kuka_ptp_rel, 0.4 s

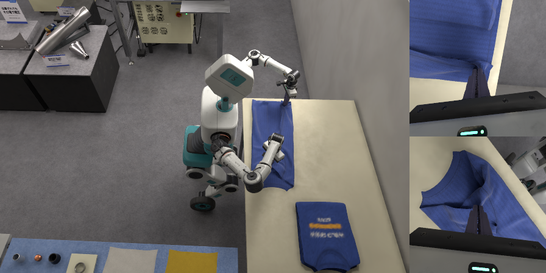R joints 127 56 -115 127 -70 84 29, 348 -225 849, 0 0 -100, -59 80 0, 3. L joints 101 47 -93 91 -83 95 -124, 501 265 837, 0 0 -100, -21 98 0, 3. Torso joints 204. Base. Camera 23 -1128 2446, -4 56 -83, 100 3 -2

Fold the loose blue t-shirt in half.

R: PTP_REL {A1 -0.17, A2 0.47, A3 -0.37, A4 1.45, A5 -0.71, A6 -0.51, A7 2.05}
R: GRIP(5.1)
L: PTP_REL {A1 -0.22, A2 0.23, A3 0.08, A4 0.54, A5 -0.15, A6 -0.19, A7 -1.79}
L: GRIP(5.2)
